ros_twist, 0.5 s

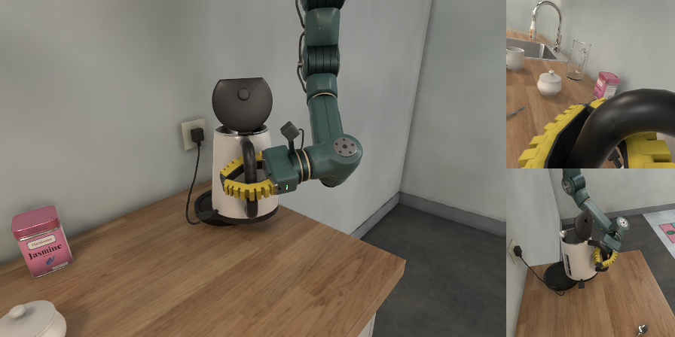R 333 11 185, 83 -54 -11, -42 -75 51, 0. Base. Camera 629 408 422, -63 -67 -40, -71 70 -4

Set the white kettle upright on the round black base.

twist: {linear: {x: -0.019, y: -0.176, z: -0.018}, angular: {x: 0.01, y: 0.00, z: -0.28}}
gripper: {position: 0.000}
cmd_vel: {linear: {x: 0.000, y: 0.000}, angular: {z: 0.000}}
